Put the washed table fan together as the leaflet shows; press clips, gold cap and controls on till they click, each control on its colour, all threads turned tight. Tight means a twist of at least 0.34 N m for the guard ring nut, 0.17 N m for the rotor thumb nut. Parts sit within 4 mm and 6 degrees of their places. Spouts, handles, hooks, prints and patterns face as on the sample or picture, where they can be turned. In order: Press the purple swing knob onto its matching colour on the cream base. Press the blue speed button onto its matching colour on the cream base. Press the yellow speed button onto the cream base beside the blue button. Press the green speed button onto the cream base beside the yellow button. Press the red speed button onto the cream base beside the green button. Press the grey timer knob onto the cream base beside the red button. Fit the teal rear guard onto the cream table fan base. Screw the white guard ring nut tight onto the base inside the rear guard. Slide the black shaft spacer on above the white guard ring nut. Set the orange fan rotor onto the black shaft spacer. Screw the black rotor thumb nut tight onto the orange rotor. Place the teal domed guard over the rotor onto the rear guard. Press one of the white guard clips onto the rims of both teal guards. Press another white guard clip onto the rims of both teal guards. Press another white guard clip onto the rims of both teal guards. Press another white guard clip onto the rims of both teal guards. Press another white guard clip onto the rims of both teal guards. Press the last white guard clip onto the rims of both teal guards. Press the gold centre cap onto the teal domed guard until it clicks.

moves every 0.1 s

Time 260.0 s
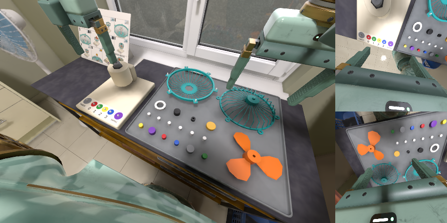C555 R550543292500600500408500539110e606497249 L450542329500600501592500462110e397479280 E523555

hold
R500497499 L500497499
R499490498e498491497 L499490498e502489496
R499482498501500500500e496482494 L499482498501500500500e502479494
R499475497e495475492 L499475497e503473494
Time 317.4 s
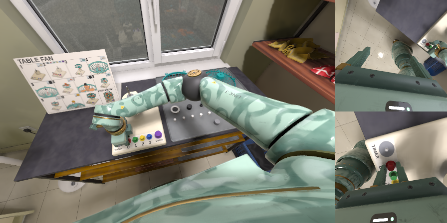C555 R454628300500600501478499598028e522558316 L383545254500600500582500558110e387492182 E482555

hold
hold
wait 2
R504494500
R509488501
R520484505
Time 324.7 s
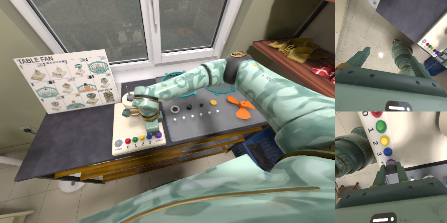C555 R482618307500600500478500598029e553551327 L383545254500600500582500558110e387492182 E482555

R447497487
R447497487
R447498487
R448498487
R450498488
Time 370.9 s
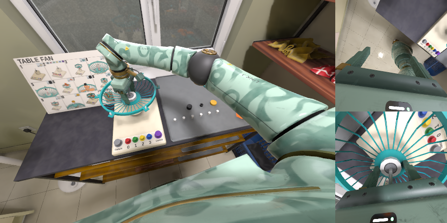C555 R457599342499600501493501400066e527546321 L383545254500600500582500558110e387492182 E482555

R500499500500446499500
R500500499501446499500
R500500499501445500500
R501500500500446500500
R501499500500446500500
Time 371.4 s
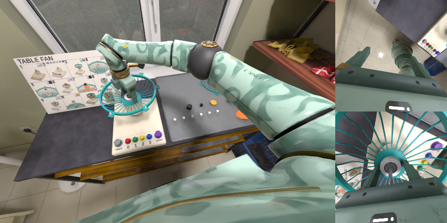C555 R457599342500600500579501438066e526541321 L383545254500600500582500558110e387492182 E482555

R500499500500446500500e500496500
R500499500501445500500
R500499500501445500500
R500499499500445500500
R500500499500446500500
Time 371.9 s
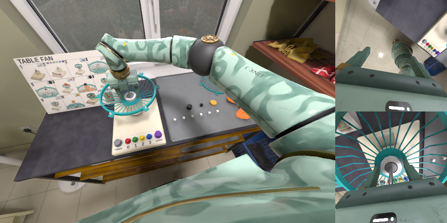C555 R457599342499600500595500531066e526538321 L383545254500600500582500558110e387492182 E482555

R500500500501445500500
R501499500501449500500
R501499500500467500500
hold
R500500500500498500500
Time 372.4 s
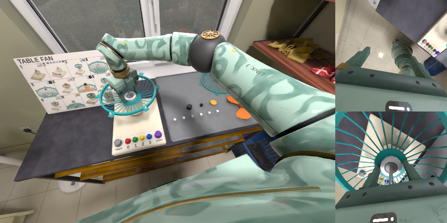C555 R457599342499600500562500579066e526536321 L383545254500600500582500558110e387492182 E482555

R500499499500500500460
R500499499500500500460
R500499500500501500460
R500499499500500500490
R500499499500500500490
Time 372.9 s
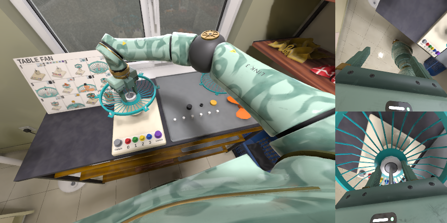C555 R457599342499600501562500579055e526536321 L383545254500600500582500558110e387492182 E482555

R500501499500500500490
R500503499500503500500
R500503499500518500500
R500503499500535500500
R500503499500544500500
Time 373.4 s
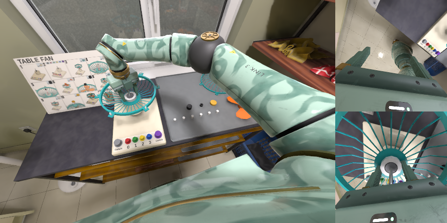C555 R457599342500600501583500555055e526537321 L383545254500600500582500558110e387492182 E482555

R500503499499546500500
R500503499499546501500e500511501
R500503499499543501500
R500503499499528501500
hold
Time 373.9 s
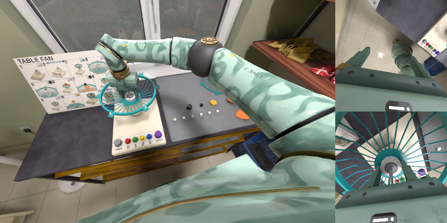C555 R457599342500600501600500494055e526539321 L383545254500600500582500558110e387492182 E482555

hold
hold
R500503499499518501500
R500503499499532501500
R500503499499526501500
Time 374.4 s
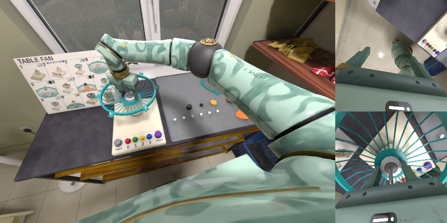C555 R457599342500600501594500467055e526540321 L383545254500600500582500558110e387492182 E482555

hold
hold
R501503499500501501500
hold
hold
R500503499499517501500
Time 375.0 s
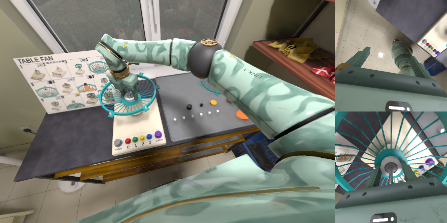C555 R457599342500600501593500463055e526540321 L383545254500600500582500558110e387492182 E482555

R500503499499532501500
R500503499500526501500
hold
R501503499500502501500
hold
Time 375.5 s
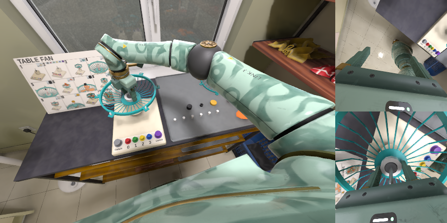C555 R457599342501600501577500437055e526541321 L383545254500600500582500558110e387492182 E482555

R501503499500503501500
R501503499500518501500
R501503499500531501500
R501503499500524501500
R501503499500510501500
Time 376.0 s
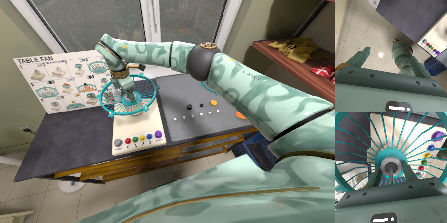C555 R457599342501600501557500418055e526542321 L383545254500600500582500558110e387492182 E482555

hold
hold
R501503499500518502500
R501503499500533502500
R501503499500527501500
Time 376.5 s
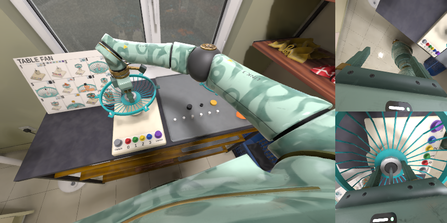C555 R457599342500600500536500407055e526543321 L383545254500600500582500558110e387492182 E482555

hold
hold
hold
R501501499
R501500499
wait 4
R501500499500505500511
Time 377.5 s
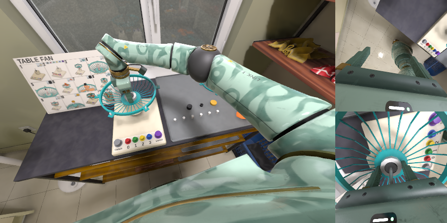C555 R457599342500600500530500404055e526544321 L383545254500600500582500558110e387491181 E482555

hold
hold
hold
hold
hold
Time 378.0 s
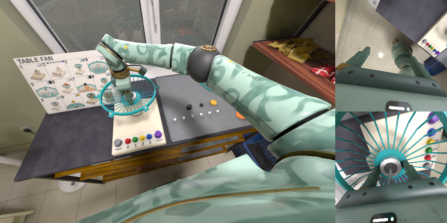C555 R457599342500600500526500403066e526544321 L383545254500600500582500558110e387491182 E482555

R500492500
R502482500500499500500
R507471501500496500500
R515465502500494500468
R528469504500491500500
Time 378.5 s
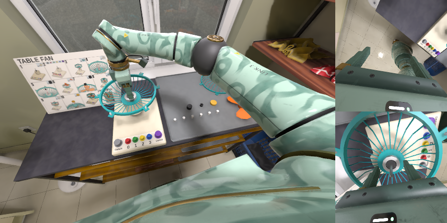C555 R460589343500600500530501405057e529537323 L383545254500600500582500558110e387492182 E482555

R542478507500490500500e541490514
R551487509500489500500
R554492510500489500500
R555496509500489500500
R555499509499490499500
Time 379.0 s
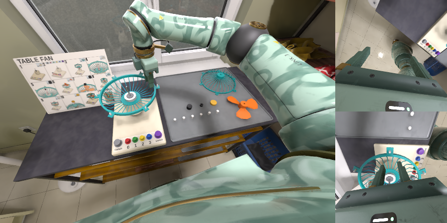C555 R484582347499600501548502412034e555534328 L383544254500600500582500558110e387492182 E482555

R554506509499490499500
R552515509500489499500
R549525508500489499500
R546531508500490500500
R544534507500490500500
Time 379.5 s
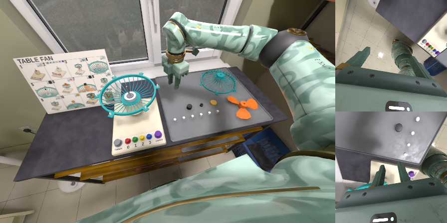C555 R510591351499600501563501423034e578538326 L383544254500600500582500558110e387492182 E482555

R544535507500489499500
R544535507500489499500
R543534507500490500500
R543535507500490500500
R543535507500490500500
